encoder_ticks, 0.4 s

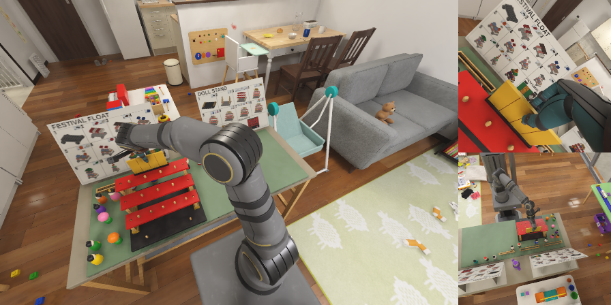R joints -10 23 25 92 -43 41 55, 529 234 226, -1 -1 -100, 100 5 -1, 5, tips 13 28 105, 18 46 106, 3 45 106. Torso joints 508. Base. Camera 11 126 728, 60 -28 -74, -42 -91 0
1929,2315,2334,3096,1563,2510,2672,5,13,28,105,18,46,106,3,45,106,508,0,0,2048

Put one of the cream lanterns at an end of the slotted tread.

1929,2315,2334,3096,1563,2510,2673,8,13,28,105,18,49,106,3,48,106,508,0,0,2048
